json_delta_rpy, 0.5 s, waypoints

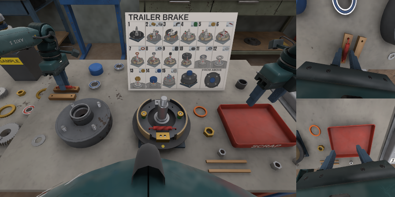R 391 -341 128, -1 -1 -100, 19 -98 0, 65. L 557 357 31, -19 -1 -98, -98 0 19, 23. Base. Camera 108 0 452, 66 0 -75, 0 -100 0

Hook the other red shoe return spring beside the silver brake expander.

{"left": {"position": {"x": 0.0, "y": 0.1, "z": 3.0}, "grip": 0.08}}
